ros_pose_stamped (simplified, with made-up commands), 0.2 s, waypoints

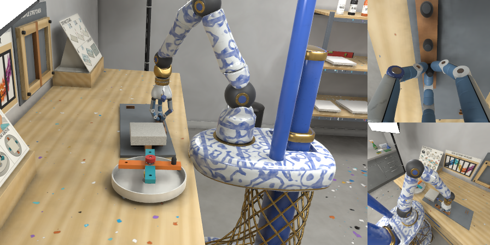R 340 -206 905, -1 1 -100, 91 -42 -1, 9, tips 0 -10 145, 11 7 146, -12 7 145. Base. Camera 357 1231 1475, -8 -92 -38, -100 5 8
pose: {position: {x: 0.3403, y: -0.2062, z: 0.9053}, orientation: {x: -0.844, y: -0.536, z: 0.000, w: 0.005}}
gripper: {position: 0.0089}
thumb: {thumb_x: 0.0000, thumb_y: -0.0101, thumb_z: 0.1448}
index: {index_x: 0.0112, index_y: 0.0065, index_z: 0.1456}
middle: {middle_x: -0.0124, middle_y: 0.0069, middle_z: 0.1452}
base: {forward: 0.0000, left: 0.0000, turn_left: 0.000}

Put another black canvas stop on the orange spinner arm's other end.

pose: {position: {x: 0.3409, y: -0.1962, z: 0.9353}, orientation: {x: -0.844, y: -0.536, z: 0.000, w: 0.005}}
gripper: {position: 0.0221}
thumb: {thumb_x: 0.0000, thumb_y: 0.0144, thumb_z: 0.1281}
index: {index_x: -0.0197, index_y: -0.0107, index_z: 0.1197}
middle: {middle_x: 0.0186, middle_y: -0.0106, middle_z: 0.1192}
base: {forward: 0.0000, left: -0.0004, turn_left: 0.000}
